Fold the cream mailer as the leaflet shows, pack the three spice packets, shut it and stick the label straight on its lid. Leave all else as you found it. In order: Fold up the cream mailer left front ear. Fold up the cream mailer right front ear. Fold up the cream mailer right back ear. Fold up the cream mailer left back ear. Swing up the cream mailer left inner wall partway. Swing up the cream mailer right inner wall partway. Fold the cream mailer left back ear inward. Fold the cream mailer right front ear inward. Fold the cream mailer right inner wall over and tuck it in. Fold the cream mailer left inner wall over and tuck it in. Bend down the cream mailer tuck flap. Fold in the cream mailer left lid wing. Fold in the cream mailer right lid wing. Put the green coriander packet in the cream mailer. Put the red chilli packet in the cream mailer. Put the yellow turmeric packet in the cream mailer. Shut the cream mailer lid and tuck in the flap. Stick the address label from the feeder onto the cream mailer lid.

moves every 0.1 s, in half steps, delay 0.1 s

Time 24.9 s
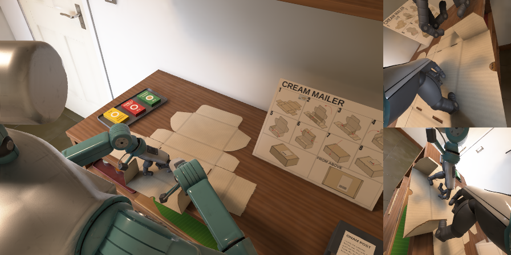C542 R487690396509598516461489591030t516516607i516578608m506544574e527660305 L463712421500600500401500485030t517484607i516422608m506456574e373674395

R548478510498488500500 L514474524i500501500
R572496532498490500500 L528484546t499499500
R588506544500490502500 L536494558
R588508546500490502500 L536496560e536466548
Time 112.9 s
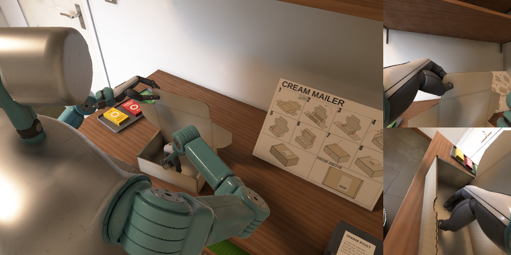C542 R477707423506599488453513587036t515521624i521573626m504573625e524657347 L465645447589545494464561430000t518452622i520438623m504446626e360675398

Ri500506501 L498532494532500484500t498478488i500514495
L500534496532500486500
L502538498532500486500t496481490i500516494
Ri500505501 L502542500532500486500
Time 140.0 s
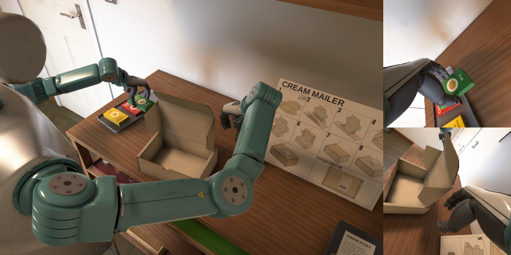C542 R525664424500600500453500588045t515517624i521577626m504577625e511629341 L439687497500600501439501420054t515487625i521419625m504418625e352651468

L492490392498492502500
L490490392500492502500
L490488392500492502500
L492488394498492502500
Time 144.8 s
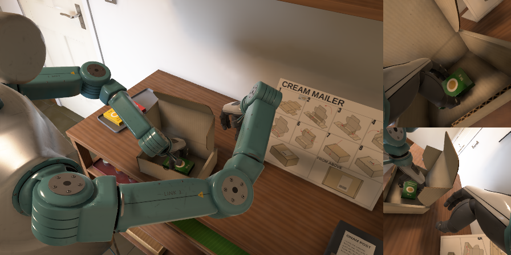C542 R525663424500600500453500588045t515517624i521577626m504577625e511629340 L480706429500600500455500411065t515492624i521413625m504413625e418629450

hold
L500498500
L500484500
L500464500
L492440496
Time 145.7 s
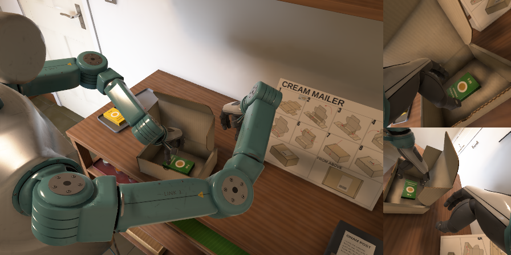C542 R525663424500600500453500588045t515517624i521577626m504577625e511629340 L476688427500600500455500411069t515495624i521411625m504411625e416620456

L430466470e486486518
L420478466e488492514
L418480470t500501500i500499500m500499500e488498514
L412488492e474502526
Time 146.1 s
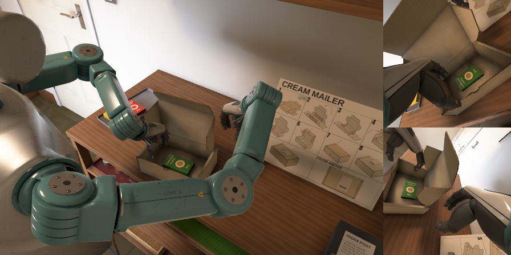C542 R525663423500600500453500588045t515517624i521577626m504577625e511629340 L461680421500600500455500411069t515495624i521411625m504411625e413618460

L406496518i500499500e460490540
L404500538500496508500e452484544
L410502548502494514500e448484544
L430504566500496520500
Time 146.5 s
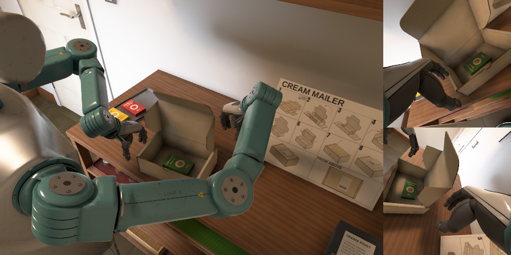C542 R525663424500600500453500588045t515517624i521577626m504577625e511629340 L441679425498600501456499410071t515496624i521410625m504410625e403615468

L452506586498498522500
L472506598494504514500
L484506604492512502500
L490506606496516488500e374476538
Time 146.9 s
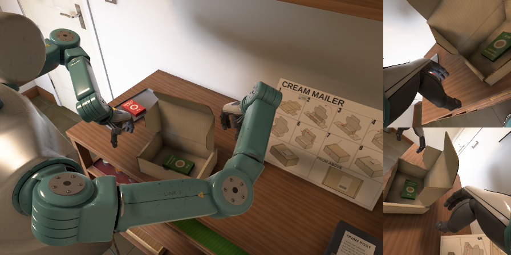C542 R525663424500600500453500588045t515517624i521577626m504577625e511629340 L432680443487599498456492411071t515496624i521410625m504410625e382611479

L490506604500518480500
L490504602502516482500
L490506604504514486500
L492506604504512492500
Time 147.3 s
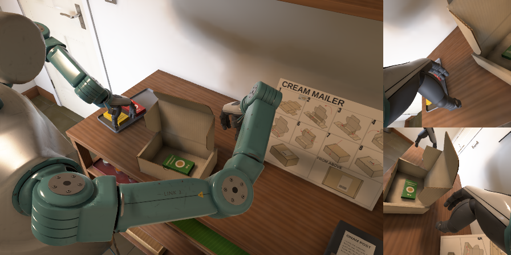C542 R525663424500600500453500588045t515517624i521577626m504577625e511629340 L430681465498600498444497417071t515496624i521410625m504410625e357608483

L492506604502510498500e436488496
L492506604500510500500e454486494
L494506604500510498500
L492504604502510498500
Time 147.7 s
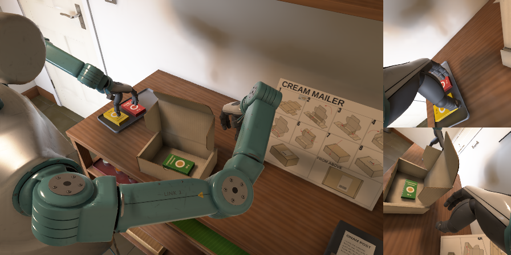C542 R525663423500600500453500588045t515517624i521577626m504577625e511629340 L429682484499600499439499421071t515496624i521410625m504410625e348607482

L492506604502510500500
L492506604500510500500
L494504596500508500500
L496502562
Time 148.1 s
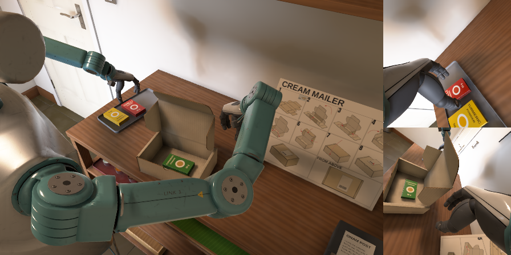C542 R525664424500600500453500588045t515517624i521577626m504577625e511629340 L427684509500600499432499426071t515496624i521410625m504410625e344606482

L500500522502502500500
hold
L500500498
hold
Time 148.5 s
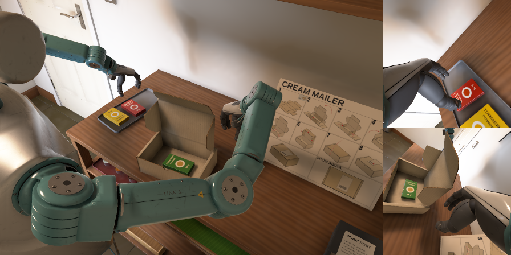C542 R525663423500600500453500588045t515517624i521577626m504577625e511629340 L427684514500600500431500427071t515496624i521410625m504410625e345606482

hold
hold
L500528500t500499500e510504502
L500556500e520518504
L500568500e518526502
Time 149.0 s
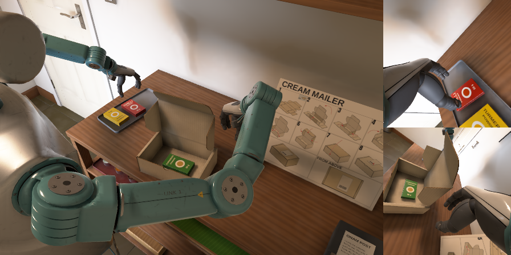C542 R525663423500600500453500588045t515517624i521577626m504577625e511629340 L427688514500600500431500427071t515496624i521410625m504410625e347608482

L500564500e520528502
L500556500
L500550498
L502536500
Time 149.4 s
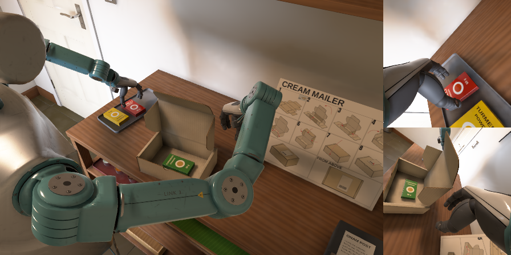C542 R525664423500600500453500588045t515517624i521577626m504577625e511629340 L427701514500600500431500427071t515496624i521410625m504410625e351614482

L500526500
hold
L498504500
L500500500
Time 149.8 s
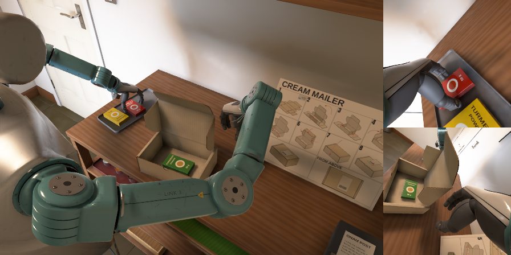C542 R525663423500600500453500588045t515517624i521577626m504577625e511629340 L427705514500600500431500427071t515496624i521410625m504410625e352616482

Lt500497500i500503500m500503500
Lt500491500i500509500m500508500
Lt500488500i500513500m500512500
Lt500498500i500501500m500501500
Lt501495500i500502500m500501500
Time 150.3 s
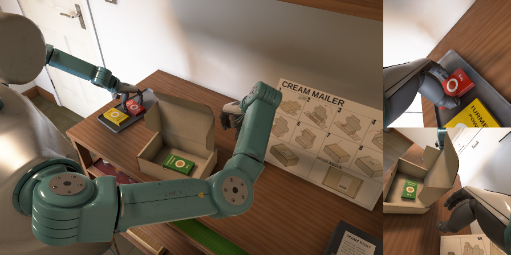C542 R525663423500600500453500588045t515517624i521577626m504577625e511629340 L427705514500600500431500427055t515489624i521419625m504419625e352616482

Lt501492500i500503500
hold
Lt500493499i499506499m500503499
Lt500493499m500504499
hold
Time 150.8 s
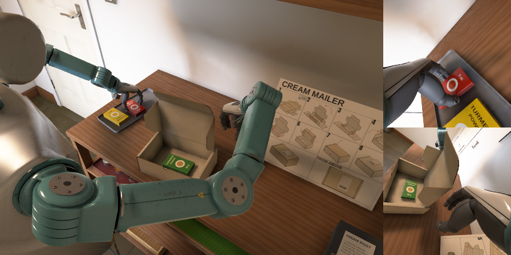C542 R525663424500600500453500588045t515517624i521577626m504577625e511629340 L427705514500600500431500427054t515487625i521418625m504417625e352616482

Lm500503500
Li500505500
L500494500
L500482500
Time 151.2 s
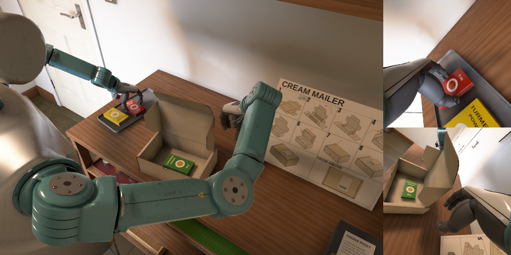C542 R525663424500600500453500588045t515517624i521577626m504577625e511629340 L427705514500600500431500427054t515487624i521419625m504418625e352615482

L500458492
L502430478500498500500
L504424452500496500500e472464498
L506446420500492500500
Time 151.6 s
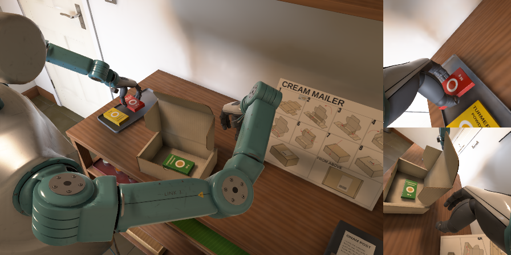C542 R525663424500600500453500588045t515517624i521577626m504577625e511629340 L427693509500600500433500426054t515487624i521419625m504418625e347610482

L506470398500490500500
L508480388498490500500
L508484388498490500500
L510484388500490500500e536500506
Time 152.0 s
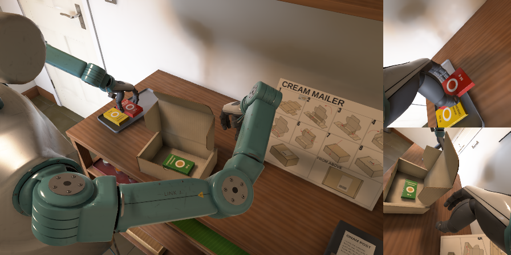C542 R525663424500600500453500588045t515517624i521577626m504577625e511629341 L429687487500600500438500421054t515487624i521419625m504418625e347610482

L510484388500490500500
L508484388500490502500
L508486388496486508500
L510486390494484516500e612506494
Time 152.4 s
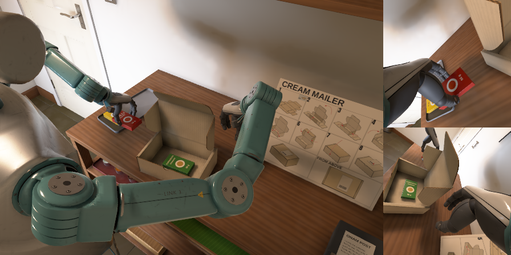C542 R525663424500600500453500588045t515517624i521577626m504577625e511629341 L430684463499600500445499416054t515487624i521419625m504418625e361612483

L512484390496482520500e632506482
L512482388502482520500e646510464
L516484388506484510500e648494450
L522486390506490496500e642472436
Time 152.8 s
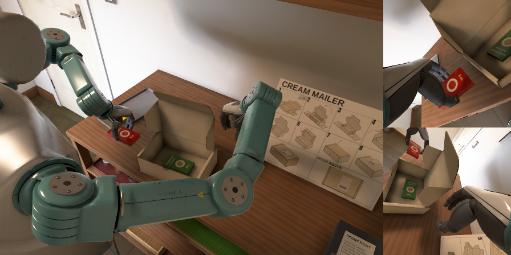C542 R525664424500600500453500588045t515517624i521577626m504577625e511629340 L432681442488599499455493411054t515487624i521419625m504418625e382613479

L542490404504498486500e622460430
L568494424500504482500e590476438
L590496444496506484500e564492446
L600500456t499492500
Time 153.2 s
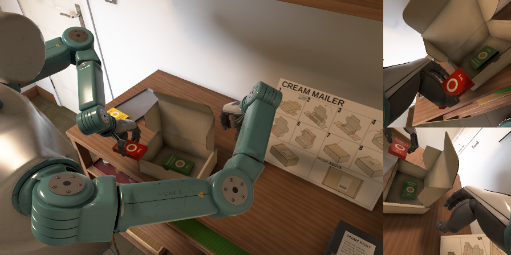C542 R525664423500600500453500588045t515517624i521577626m504577625e511629340 L446679423498600501456500410054t515487624i521419625m504418625e410607463

L582500470
L542500484500500498500
L512500498
L500500502
